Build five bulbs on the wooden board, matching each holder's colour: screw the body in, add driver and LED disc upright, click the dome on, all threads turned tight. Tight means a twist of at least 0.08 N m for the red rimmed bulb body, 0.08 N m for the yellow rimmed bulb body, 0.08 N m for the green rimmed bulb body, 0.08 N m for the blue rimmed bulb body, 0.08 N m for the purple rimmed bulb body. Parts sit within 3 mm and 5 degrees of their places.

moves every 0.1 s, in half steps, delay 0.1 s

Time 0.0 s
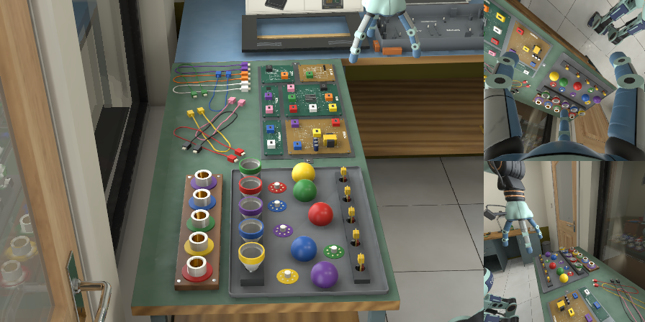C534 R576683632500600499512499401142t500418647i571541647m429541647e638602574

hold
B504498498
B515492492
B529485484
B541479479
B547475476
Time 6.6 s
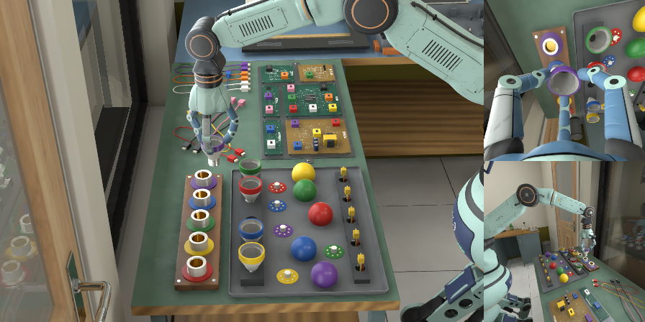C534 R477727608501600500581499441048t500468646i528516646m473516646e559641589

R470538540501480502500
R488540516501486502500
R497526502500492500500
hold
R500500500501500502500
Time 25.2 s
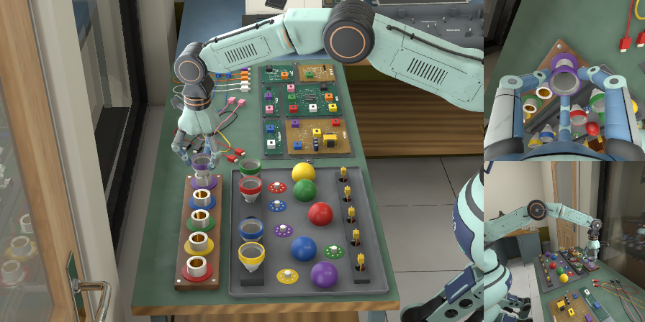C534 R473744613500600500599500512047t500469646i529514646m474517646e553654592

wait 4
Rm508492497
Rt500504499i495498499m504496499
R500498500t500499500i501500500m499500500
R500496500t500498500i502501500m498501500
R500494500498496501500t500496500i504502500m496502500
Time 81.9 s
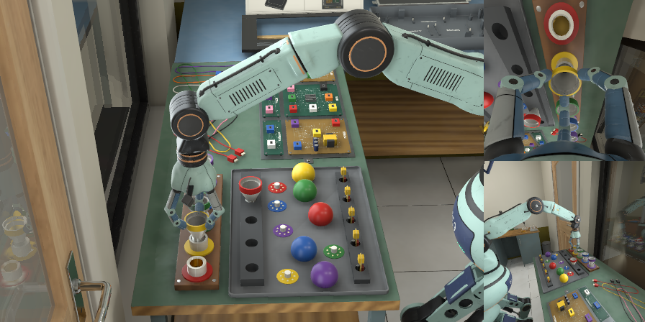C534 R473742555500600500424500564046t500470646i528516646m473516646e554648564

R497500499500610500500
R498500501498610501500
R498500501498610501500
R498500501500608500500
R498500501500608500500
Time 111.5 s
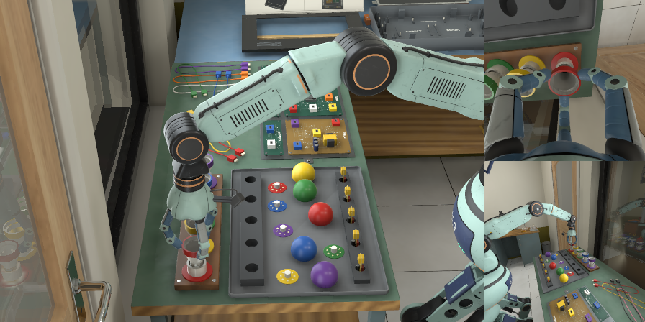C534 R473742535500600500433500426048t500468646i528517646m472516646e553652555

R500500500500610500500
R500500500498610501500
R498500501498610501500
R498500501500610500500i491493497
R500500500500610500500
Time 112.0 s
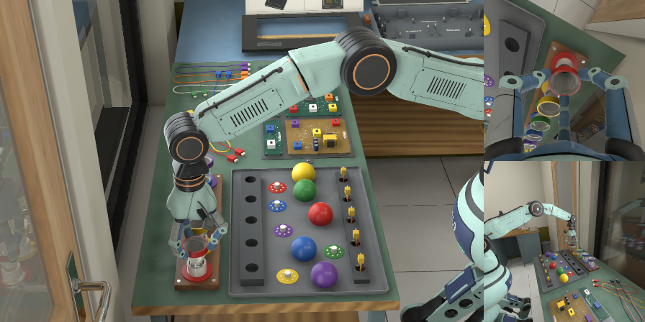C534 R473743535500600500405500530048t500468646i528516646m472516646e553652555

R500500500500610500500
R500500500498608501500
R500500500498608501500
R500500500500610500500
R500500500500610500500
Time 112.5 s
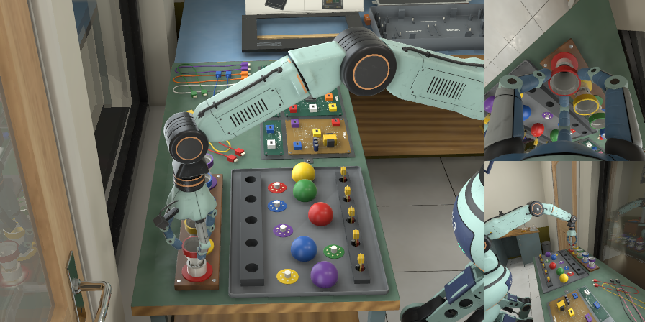C534 R473743535501600499478501598048t500468646i528516646m473516646e553652555

R500500500500610500500
R500500500500608500500
R500500500501608502500
R500500500501604502500
R500500500500590500500
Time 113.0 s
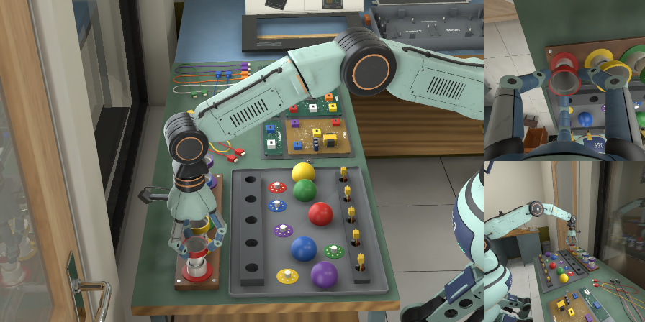C534 R473743535500600500573500568048t500468646i528516646m473516646e553652555

R500500500500556500500
hold
hold
hold
R501500502500498500500t500504499i495497499m505497499
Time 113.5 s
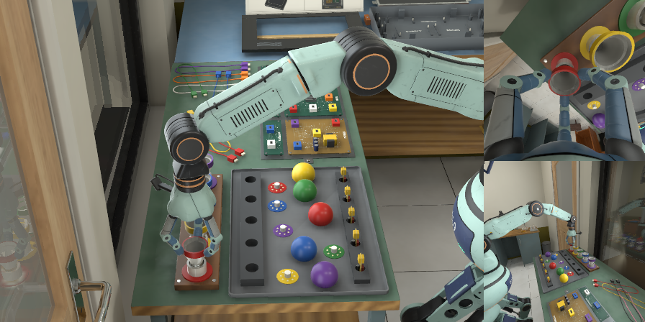C534 R473743535500600500592500540048t500468646i528516646m473516646e553652555

R501500502500492500500t500499500i500499500m501500500
R500500500500474500500t500498500i502501500m498501500
R500500500500454500500t500497500i503502500m497502500
R500500500500428500500
R500500500500408500500t500498500
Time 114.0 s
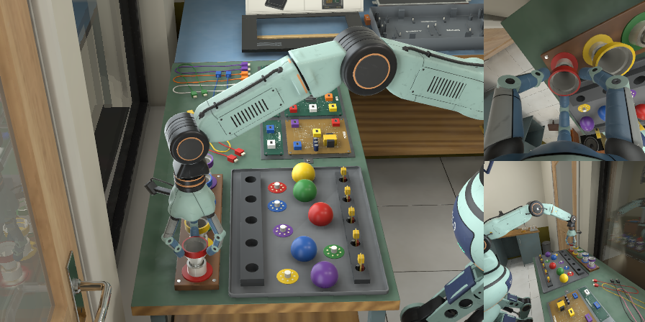C534 R473743535500600500572500569054t500465646i531518646m470518646e553652555

R500500500500400500500m499501500
R500500500500398500500t500499500i501500500m499501500
R498500501502396499500
R498500501502396499500
R500500500500396500500
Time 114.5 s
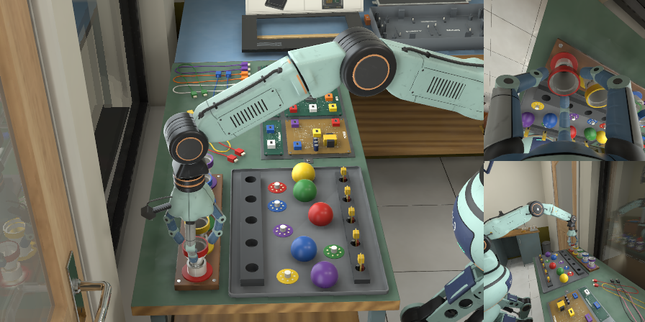C534 R473743535500600500493500600057t500464646i532518646m469519646e553652555

R500500500500398500500
R500500500500398500500
R500500500500398500500
R500500500500396500500
R500500500502396499500
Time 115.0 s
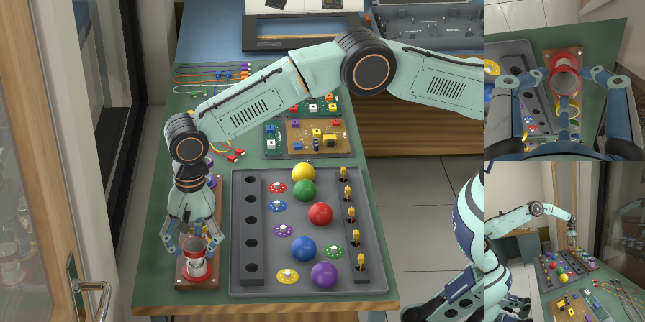C534 R473743535500600500413500550057t500463646i532518646m469519646e553652555

R500500500502398499500
R499500498500398500500
R500500500500398500500
R500500500500396500500
R500500500502398499500
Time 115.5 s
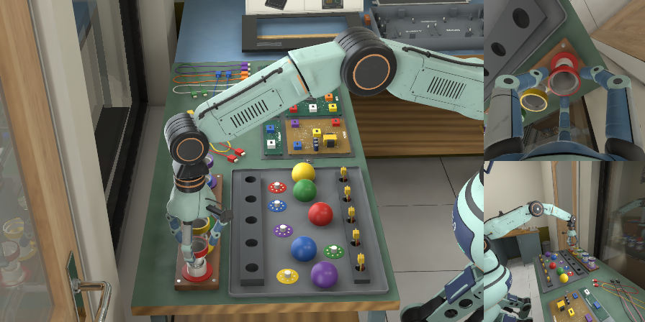C534 R473743535500600500415500447057t500463646i532518646m469519646e553652555

R500500500502396499500
R500500500500398500500
R500500500500398500500
R500500500502398499500
R500500500502398499500
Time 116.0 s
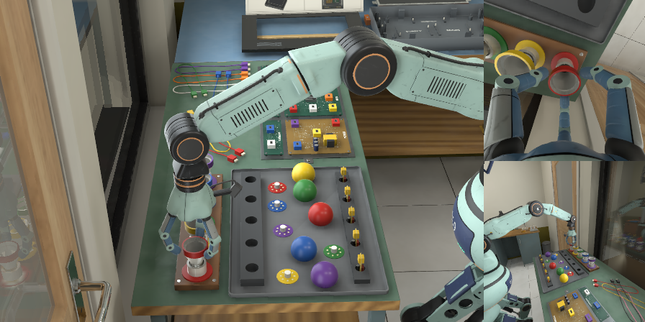C534 R473743535500600500487500401057t500463646i532518646m469519646e553652555

R500500500500396500500
R500500500500396500500
R500500500500398500500
R500500500500406500500
R500500500500440500500
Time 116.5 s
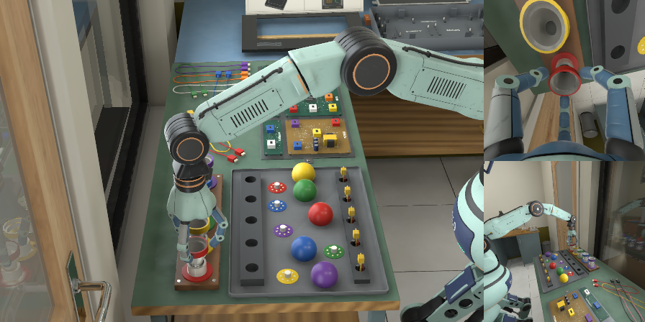C534 R473743535500600500580500440057t500463646i532518646m469519646e553652555

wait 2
R500500500500500500500
hold
Rt500505500i496498500m504497500
R500500500500502500500
R502500499500504500500t500505500i496498500
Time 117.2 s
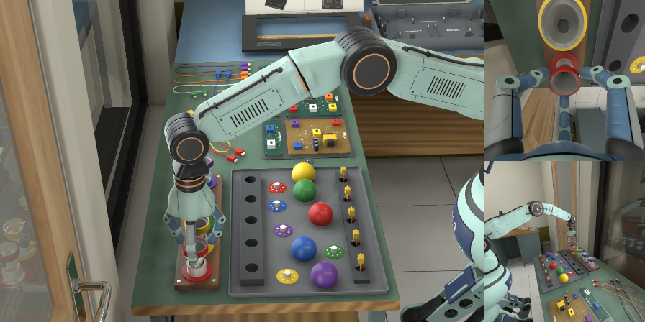C534 R473743535500600500585500447053t500466646i530517646m470517646e553652555

R502500499500508500500t500501500i499500500m501500500
R500500500500514500500t500504499i496498499m504498499
R500500500500528500500t500507498i491495497m509495497
R500500500500548500500t500509497i488494496m511493496
R500500500500574500500t500509497
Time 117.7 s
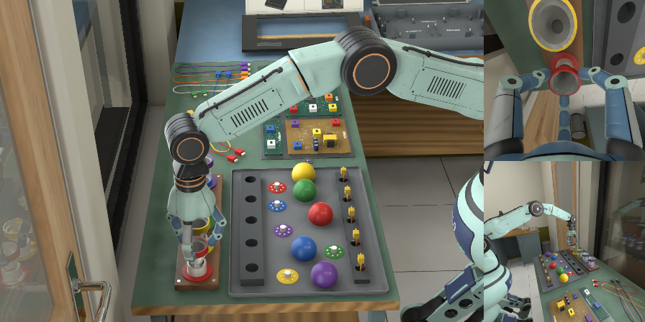C534 R473743535500600500574500433049t500468647i528516646m472516646e553652555

R500500500500598500500
R500500500500608500500i490494497
R500500500500610500500
R500500500500610500500
R500500500498610501500
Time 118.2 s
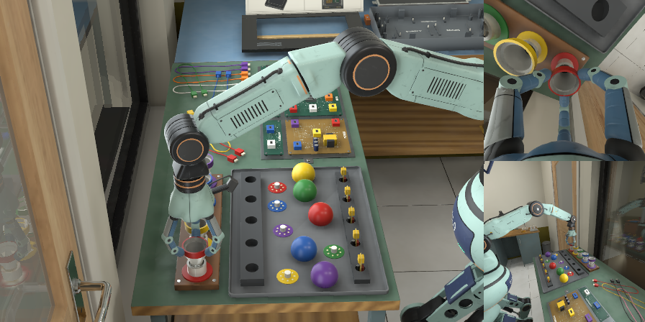C534 R473743535500600501489501401048t500468646i528516646m472516646e553652555

R500500500498608501500
R500500500500608500500
R500500500500610500500
R500500500500610500500
R500500500498610501500
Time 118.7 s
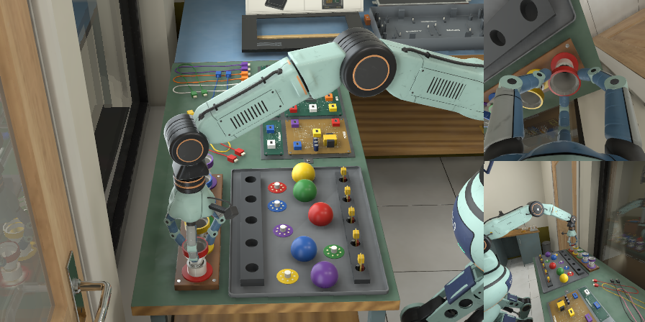C534 R473743535500600500409500459048t500468646i528516646m472516646e553652555

R500500500498610501500
R500500500500610500500
R500500500500610500500
R500500500500610500500
R500500500500610500500
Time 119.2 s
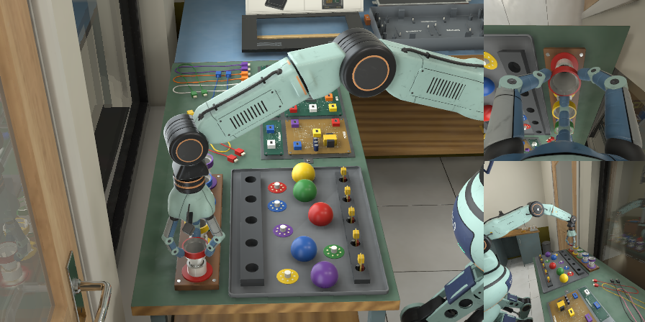C534 R473743535501600500426500567048t500468646i528516646m472516646e553653555

R500500500500608500500
R500500500499606503500
R500500500499596503500
R500500500500584500500
R500500500500570500500
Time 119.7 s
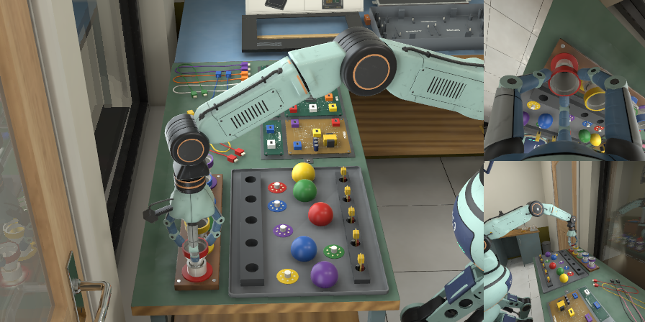C534 R473744535500600500510500599048t500468646i528516646m472516646e553652555

R500500500500558500500
R500498500500552500500
R500500500500552500500
R500500500500552500500
R501498502500550500500
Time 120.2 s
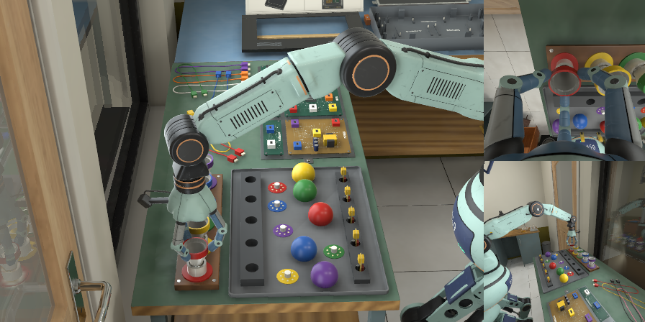C534 R473744535500600500559500581048t500468646i529515646m473517646e553652555

R501500502500538500500
R500500500500524500500
R500500500500494500500
Ri488497497m508492497
hold
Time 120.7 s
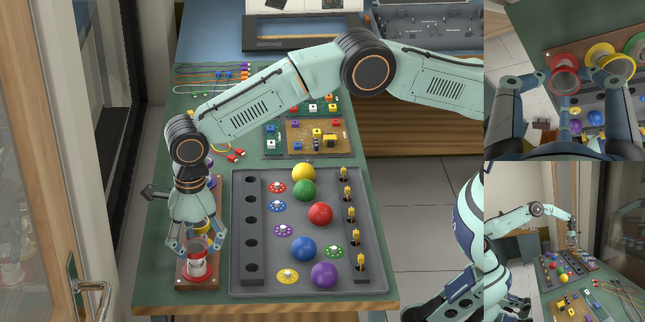C534 R473744535500600500569500573048t500468646i529515646m473517646e553652555

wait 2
R500498500t500506499i492497498m506494498
Rt500502500i498499500m502498500
R500496500t500499500i501501500m499501500
R500494500t500497500i503502500m497502500
R500482500t500495500i504503500m496503500
R500474500t500495500i504503500m495502500
R503482501
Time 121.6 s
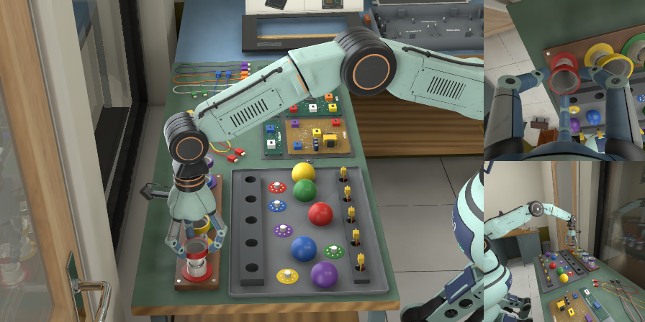C534 R473742535500600500568500573055t500465647i532517647m470518647e554652555

Ri501502500
R500500500
hold
R500496500t500506500i494497500m505497500
R500480500501496502500t500512500i489494500m510494500
R505464504501492502500t500512500m510494500
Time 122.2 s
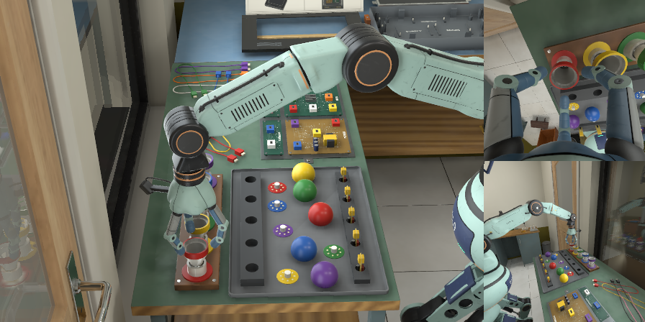C534 R473739535500600500568500573060t500462647i533519647m467519647e554650555

R528456525500486500500t500503499i496498499m504498499
R552462551500484500500t500507498i492495497m508495497
R568474565500482500500t500502499i498498499m502499499
R574488568501482497500t500505499i494497499m505497499
R577498569501482497500t500506499i493496498m507496498
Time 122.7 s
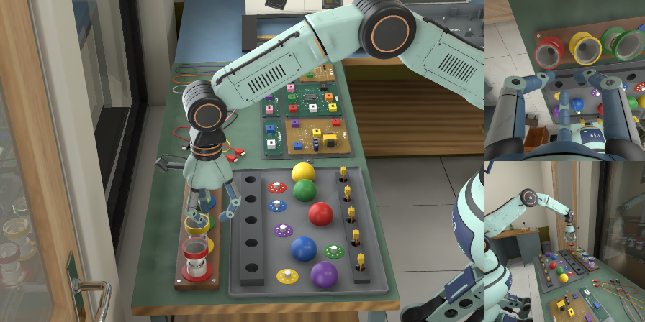C534 R483730545499600500558501581033t500475645i521512645m479512645e563634560

R576504572502482499500t500499501i500500501m500500501
R576506572502484499500i504502502m497502502
R575508570501484497500
R575510570499482498500
R575510570500482500500
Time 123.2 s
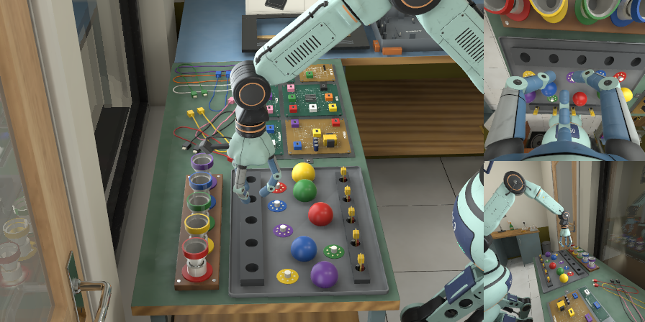C534 R504731564499600500544500590033t500475646i521512646m479512646e576618569

R575510570502482499500t500499500
R575512570502482499500
R574514568501484497500
R575514570501484497500
R572514569502482499500
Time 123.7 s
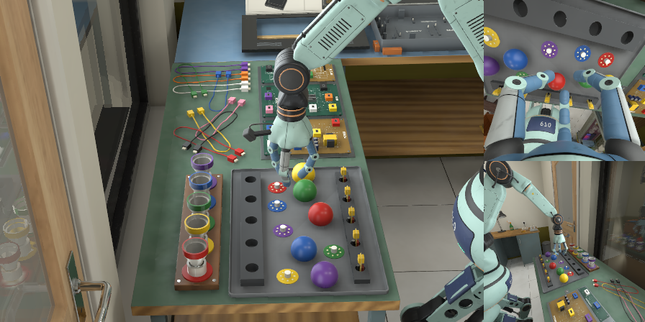C534 R525734583499600500529500596035t500474646i522512647m478513646e588610576

R575516570502482499500
R575516570502482499500
R572518569500482500500
R572522569500482500500
R569526564502484499500
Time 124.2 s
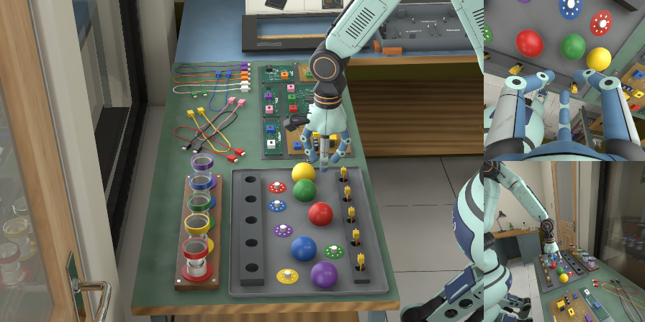C534 R548739604499600499510501599035t500474646i522512647m478513646e596606584

R549532545502486499500
R526534524501490497500
R510522510501494497500
hold
hold
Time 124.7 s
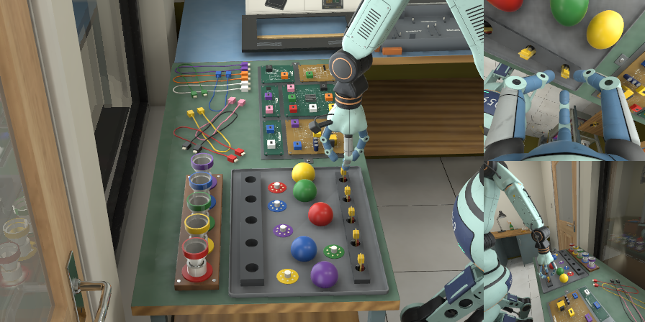C534 R557746613500600499501501600035t500474646i522512647m478513646e594608588

hold
R497516499t500504500i496498500m504498500
R497532499
R497530499t500504500i495497500m504497500
R500520500t500504500i495497500m504497500
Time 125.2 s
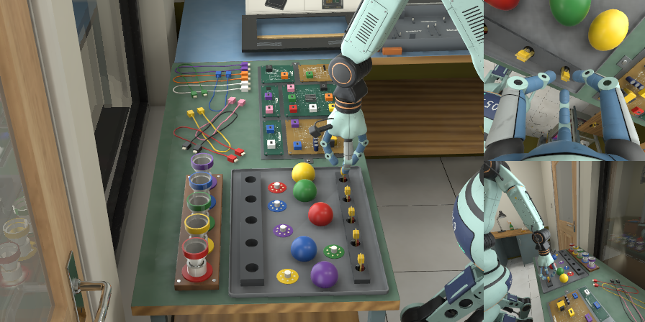C534 R557750613500600500501500600028t500477646i519511647m481511647e590610590

Rt500504500i495497500m504497500
Rt500504500i495497500m504498500
R500500500t500504500i495497500m504498500
Rt500504500i495497500m504498500
Rt500504500i495497500m505497500
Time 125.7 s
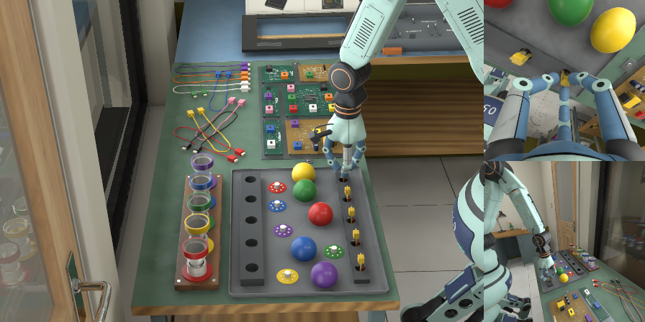C534 R557752613500600500501500600015t500483646i512507647m486508647e589611591

Rt500504500i499500499m500500499
Rt500501500i497499499m502499499
Rt500503498i492496496m507497496
R500498500t500506497i488493494m512494495
R500480500t500508496i487493492m514493493
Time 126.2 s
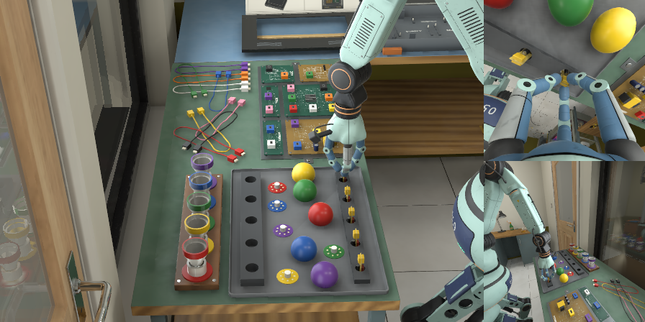C534 R557752613500600500501500600012t500486647i511506647m486507647e589611591

R493462500i487494493
R461452500
R426448499
R403454500
R396462500
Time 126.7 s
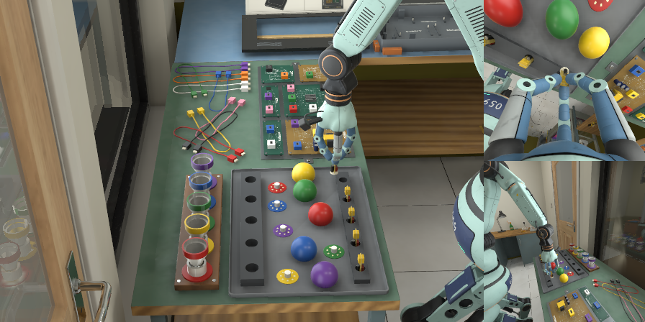C534 R548742613500600500501500600010t500486646i511505647m488506647e593608588

R394468501
R392470500501500502500
R392474500
R394476501
R393476499
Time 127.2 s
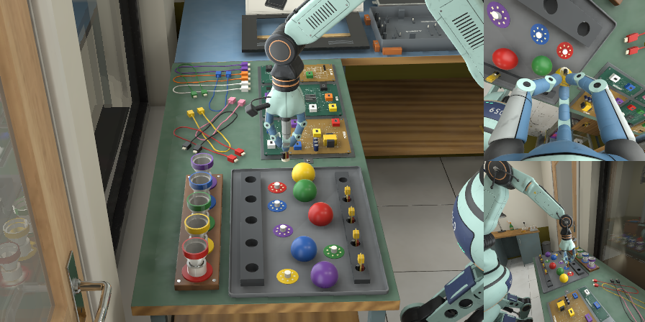C534 R516732613500600500501500600010t500486646i511505647m488506647e579617588

R393476499
R392478500
R391480503i487496493
R390486501
R394492501
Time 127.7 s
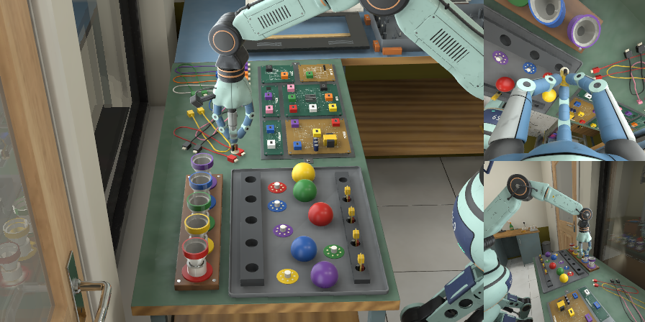C534 R489727613501600500500500600010t500486646i510505647m488507647e567631590

R428512500
R463532500
R487544501
R496550500
R498546501
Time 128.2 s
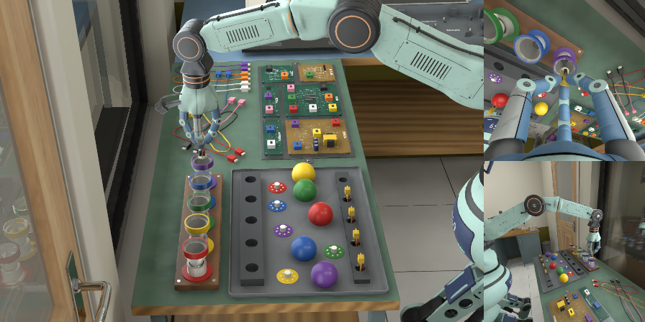C534 R473732613500600500500500600010t500487646i510505647m487506647e555649592

R500538500
R500528500
R500516500
R500506500
R500502500
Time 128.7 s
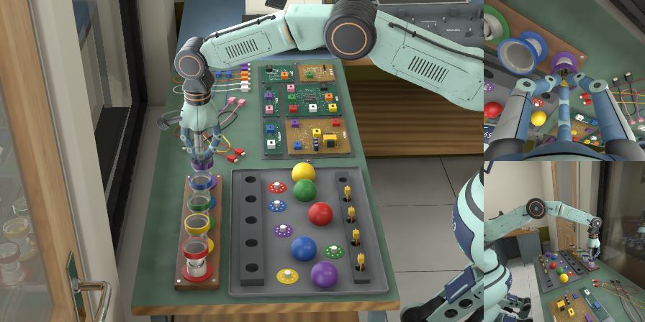C534 R473741613500600500500500600010t500487646i510505647m487506647e554652592

hold
hold
R500498500t500505497i490497495m510496495
R500496500t500502499i497499499m503499499
R500490500t500499500i501500500m499500500
R500484500t500497500i503501500m497501500
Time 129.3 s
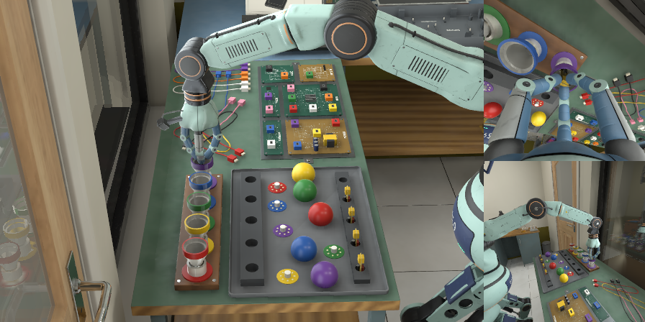C534 R473740613500600500500500600012t500486646i512506647m486507647e554652592

R500476500t500495500i504502499m496502499
R506472499t500488500i512508499m490506499
R541472490t500491501i510507500m492505500
R578476483i507505500m495504500
R600484477
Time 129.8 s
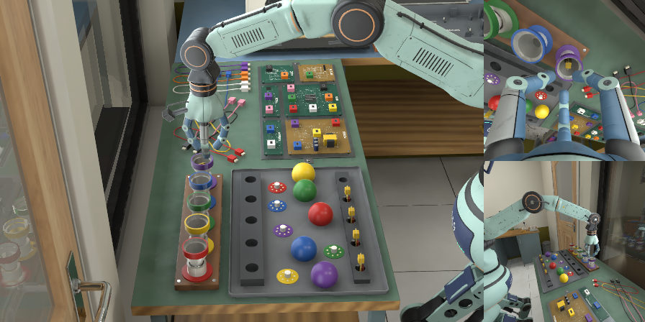C534 R478734612499600500500500600034t500475646i522512647m478512646e557645591

R606498476m500501500
R608506475
R608508475
R608508475
R610510474
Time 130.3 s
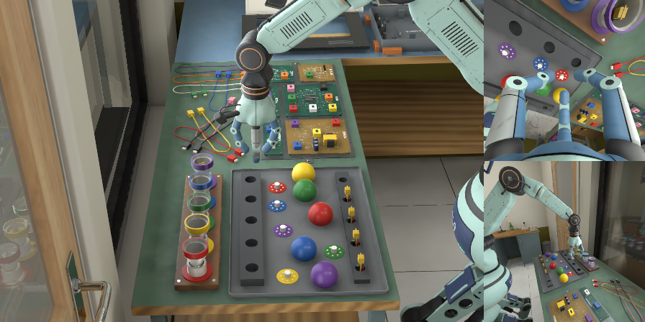C534 R508734605499600500501500600036t500474647i523513646m478513646e575621586

R608512475
R606514476
R608516475
R608518475
R605522474
